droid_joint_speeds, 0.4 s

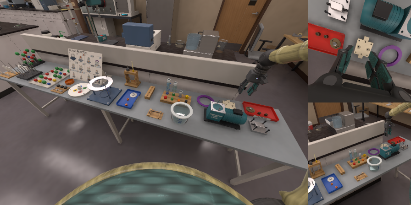R joints 145 44 -1 87 -43 -56 16, 727 -634 195, 0 -1 -100, 33 94 -1, 46. Torso joints 624. Base. Head 0 46. Camera 131 -4 694, 70 0 -72, 0 -100 0

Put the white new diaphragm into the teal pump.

[-0.02, -0.25, 0.11, 0.29, 0.06, 0.17, 0.33, 0.58, -0.005, 0.000, 0.000, 0.000, 0.00, 0.00]
